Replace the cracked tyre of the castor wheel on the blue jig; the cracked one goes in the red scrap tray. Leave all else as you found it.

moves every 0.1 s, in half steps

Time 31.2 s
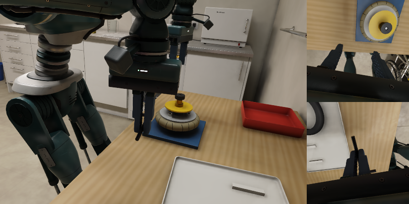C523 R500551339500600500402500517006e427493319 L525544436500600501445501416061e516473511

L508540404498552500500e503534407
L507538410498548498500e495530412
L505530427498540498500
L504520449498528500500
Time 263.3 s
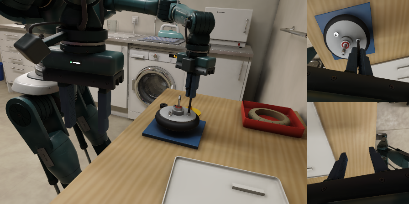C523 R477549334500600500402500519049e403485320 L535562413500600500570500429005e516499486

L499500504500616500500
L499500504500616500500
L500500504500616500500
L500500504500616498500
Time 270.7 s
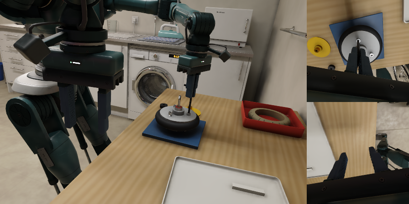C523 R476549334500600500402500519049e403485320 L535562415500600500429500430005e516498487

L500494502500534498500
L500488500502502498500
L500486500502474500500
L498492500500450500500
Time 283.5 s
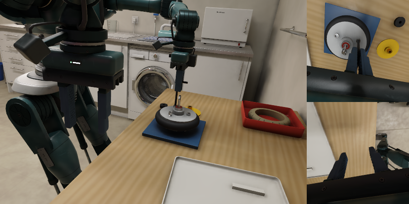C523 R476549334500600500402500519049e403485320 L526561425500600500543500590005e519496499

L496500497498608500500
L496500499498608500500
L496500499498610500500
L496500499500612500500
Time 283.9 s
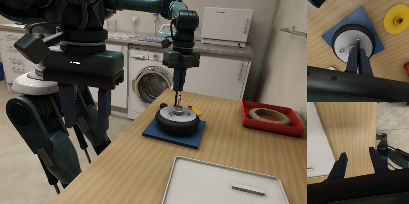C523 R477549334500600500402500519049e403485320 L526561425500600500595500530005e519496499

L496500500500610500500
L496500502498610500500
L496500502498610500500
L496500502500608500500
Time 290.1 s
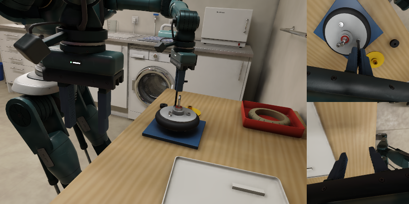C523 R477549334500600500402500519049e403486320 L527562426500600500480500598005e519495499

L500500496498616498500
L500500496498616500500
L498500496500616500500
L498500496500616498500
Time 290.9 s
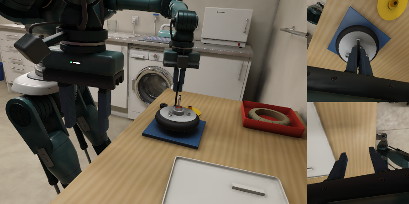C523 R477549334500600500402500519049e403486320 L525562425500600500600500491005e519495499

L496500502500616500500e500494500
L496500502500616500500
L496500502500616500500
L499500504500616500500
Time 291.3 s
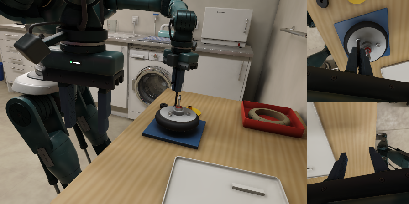C523 R476549334500600500402500519049e403485320 L525562425500600500557500418005e519494499

L499500504500616500500
L500500504500616500500
L500500504500616500500
L500500504500614500500
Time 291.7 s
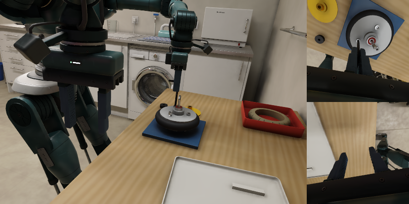C523 R477549334500600500402500519049e403485320 L525562426500600500473500404005e519495500

L502500504500616498500
L502500504500612498500
L502500504500594500500
L502498502500570500500
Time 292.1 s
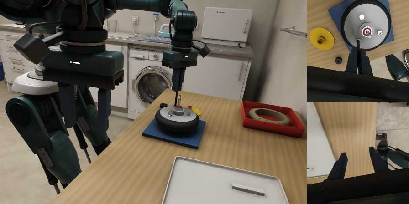C523 R477549334500600500402500519049e403485320 L525562427500600500414500448005e519495500

L502494502500534500500
L500488500500502500500
L500488500500474500500
L498492498500452500500
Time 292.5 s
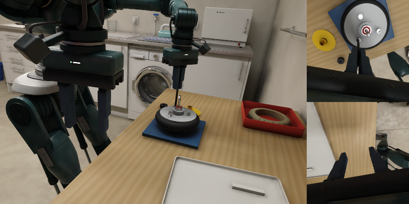C523 R477549334500600500402500519049e403485320 L525560427500600500417500444005e519494500

L498496498502422500500e500492498
L498498496502398500500
L498500496500388500500
L498500498500386500500
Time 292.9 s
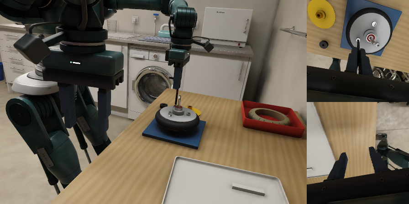C523 R477549334500600500402500519049e403485320 L525559426500600500467500405005e519493500

L500500498500384502500
L500500496500384502500
L500500496500384500500
L501500496500384500500
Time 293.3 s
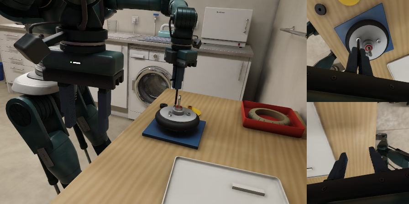C523 R477549334500600500402500519049e403485320 L525559425500600500561500421005e519493499

L503500496500386500500e500492498
L504500498500386500500
L504500500500386502500
L504500500500384502500
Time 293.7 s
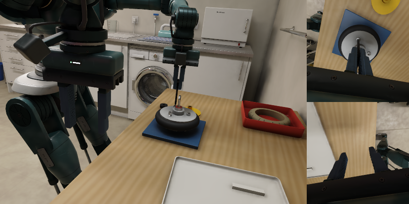C523 R476549334500600500402500519049e403485320 L526560425500600500600500495005e519492499

L504500500502384500500
L502500500502386500500
L502500502500386500500
L504500503500386500500
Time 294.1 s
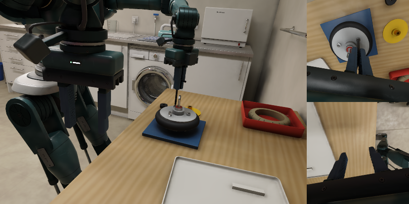C523 R477549334500600500402500519049e403485320 L526560425500600500568500573005e519492499

L502500504500384502500
L502500502500384502500
L500500502502384502500
L500500504502386500500
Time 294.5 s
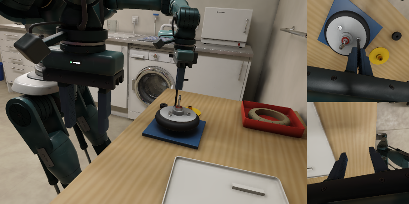C523 R477549334500600500402500519049e403485320 L527560426500600500488500599005e519493499

L499500504502386500500
L499498504500388500500
L498498502500406502500
L500500502500430502500e502494500
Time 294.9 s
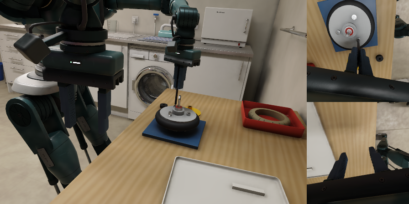C523 R476549334500600500402500519049e403485320 L526559426500600500427500569005e519492500

L500502502500458500500
L500500500500482500500
hold
hold
L500500500500500500500
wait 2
L498502500
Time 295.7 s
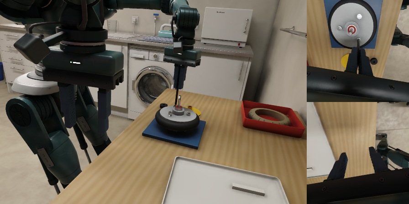C523 R477549334500600500402500519049e403485320 L526560427500600500415500553005e519492500

L498504500
L498510500
L500512500
L500508500
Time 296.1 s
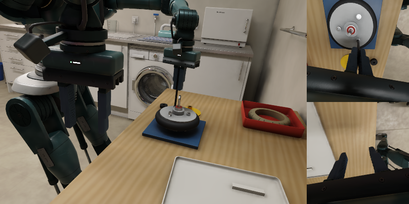C523 R476549334500600500402500519049e403485320 L526561427500600500415500553005e519492500

hold
hold
L502500500
L502492500
L502490500
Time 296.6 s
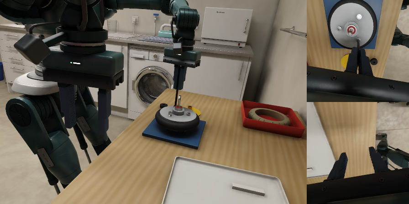C523 R477549334499600500402499519049e403485320 L526560426500600500415500553005e519492500

hold
hold
L500500500
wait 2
L500502500
L500506500
L500510500
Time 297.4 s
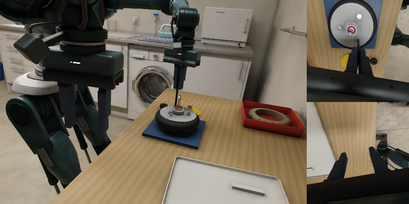C523 R477549334500600500402500519049e403485320 L526560427500600500415500553005e519492500

L498512500
hold
L500504500
hold
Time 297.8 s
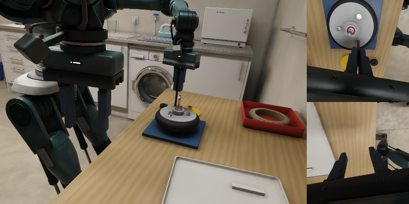C523 R477549334500600500402500519049e403485320 L526562427500600500415500553005e519493500

L500500500
L500498500500504500500
L502498500500526500500
L502500498500554500500
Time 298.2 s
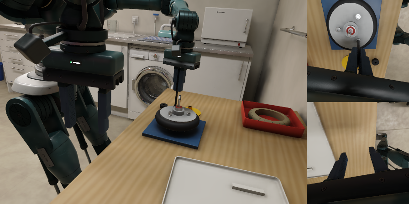C523 R477549334500600500402500519049e403485320 L526562427500600500420500560005e519493500

L502500498500582498500
L501500496498604498500
L501500496498614500500
L500500496498616498500
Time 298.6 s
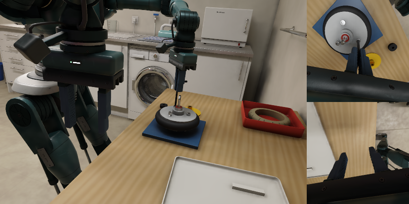C523 R477549334500600500402500519049e403485320 L527562426500600500480500598005e519493499

L500500496498616498500
L500500496500614498500
L498500496500616498500
L498500496498616500500
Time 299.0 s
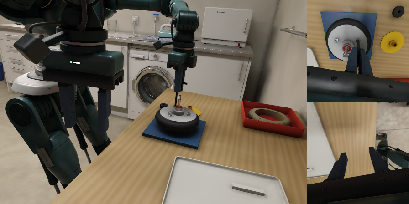C523 R476549334500600500402500519049e403485320 L526562425500600500562500578005e519494498

L498500496498616500500
L496500499498616498500
L496500499498616498500
L496500500500616500500
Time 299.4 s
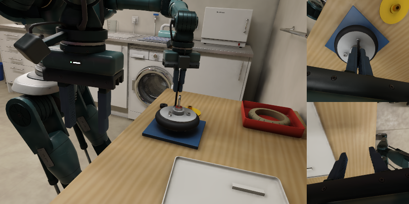C523 R476549334500600500402500519049e403485320 L526562425500600500600500502005e519494498

L496500500500614500500e500492500
L496500502498616500500
L496500502498616500500
L498500502500616500500
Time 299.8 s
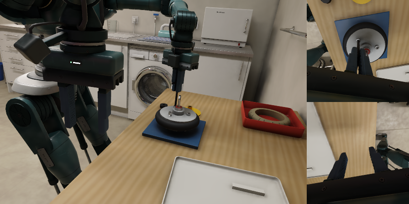C523 R477549334500600500402500519049e403486320 L525562425500600500566500425005e519493499

L498500502500616500500
L499500504500616500500
L500500504498616500500
L500500504498614500500
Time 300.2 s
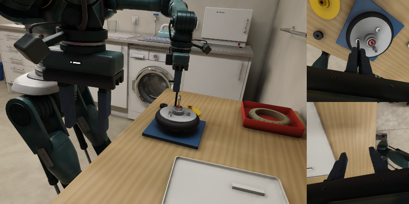C523 R477549334500600500402500519049e403486320 L525562426500600500484500401005e519494499

L502500504500616498500
L502500502500612498500
L502500502500594500500
L502498502500570500500
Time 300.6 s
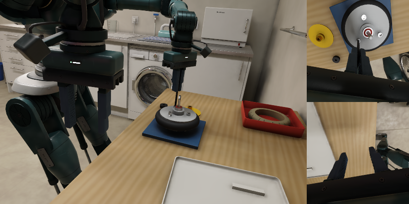C523 R476549334500600500402500519049e403486320 L525562426500600500418500443005e519494500

L502494500500534498500
L500488500500502500500
L500486500500474500500
L500492500500452500500
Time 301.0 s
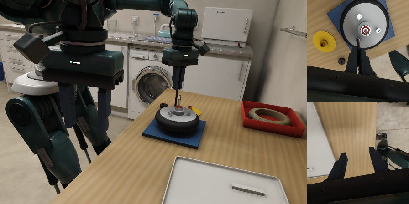C523 R476549334500600500402500519049e403486320 L525560426500600500414500448005e519493500

L498498498500422500500e500490500
L498500498500398500500
L498500496500388500500
L498500496500386502500
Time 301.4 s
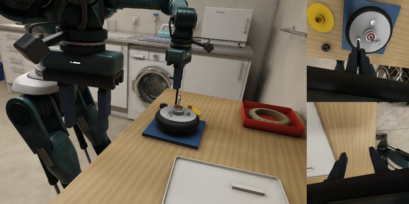C523 R476549334500600500402500519049e403485320 L525560426500600500468500405005e519492500

L500500496500386502500
L500500496500384500500
L501500496500384500500
L501500496500386502500
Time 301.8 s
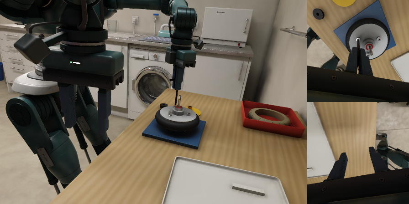C523 R476549334500600500402500519049e403485320 L525560425500600500552500414005e519492499

L502500498500386502500
L504500498502384500500
L504500500502384500500
L504500500500386500500e502492498
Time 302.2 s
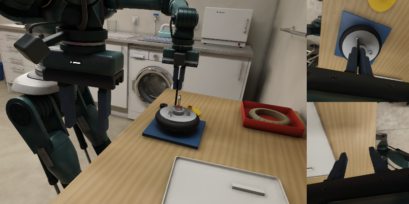C523 R477549334500600500402500519049e403485320 L525560425500600500599500484005e519492498

L504498500500386500500
L502498500500384502500
L502500502500384502500
L502500504502386502500
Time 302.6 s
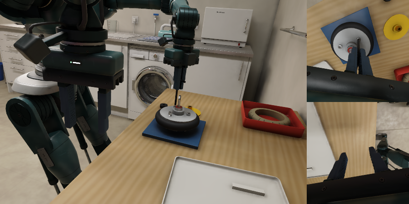C523 R477549334500600500402500519049e403485320 L526560425500600500582500557005e519491498

L502500504502386500500
L502500504502384500500
L500500504500384500500
L500500504500386502500
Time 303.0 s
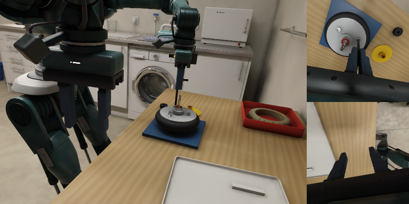C523 R477549334500600500402500519049e403485320 L527560426500600500499500600005e519491499

L499500504500386502500
L499500504502388500500e500492500
Re496506499 L498500502502406500500
L498500500500430500500
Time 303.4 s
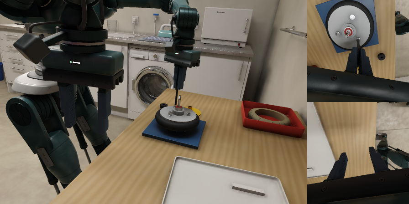C523 R476549334500600500402500519049e403486320 L526560426500600500427500569005e519490499

L500500500500458500500
L502498500500482500500
L500500500
hold
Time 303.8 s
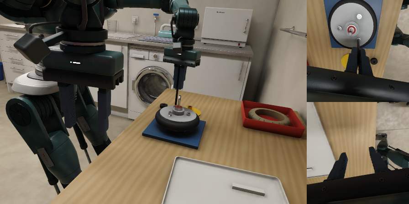C523 R476549334499600500402499519049e403486320 L526560426500600500415500553005e519490499

L500500500500500500500
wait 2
L500502500
L500506502
L500510502
L500512500
